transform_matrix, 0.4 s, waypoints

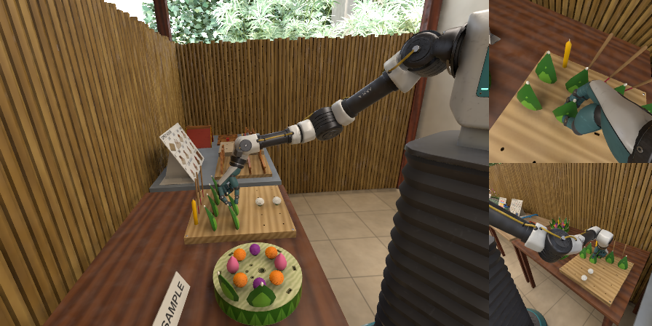R 414 -582 48, -6 42 -91, 84 -47 -27, 9, tips 15 35 124, 24 59 125, 7 59 125, -9 40 58, -21 40 53. Base. Camera 788 150 493, -48 -81 -33, -85 52 -4
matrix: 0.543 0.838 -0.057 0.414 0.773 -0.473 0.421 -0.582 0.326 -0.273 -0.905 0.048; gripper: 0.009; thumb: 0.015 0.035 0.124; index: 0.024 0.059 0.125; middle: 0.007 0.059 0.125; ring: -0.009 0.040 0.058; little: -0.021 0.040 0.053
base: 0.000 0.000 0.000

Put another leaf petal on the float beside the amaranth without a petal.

matrix: 0.547 0.835 -0.055 0.415 0.771 -0.477 0.422 -0.581 0.326 -0.273 -0.905 0.069; gripper: 0.000; thumb: 0.016 0.046 0.121; index: 0.023 0.054 0.124; middle: 0.006 0.054 0.123; ring: -0.010 0.041 0.056; little: -0.021 0.041 0.051
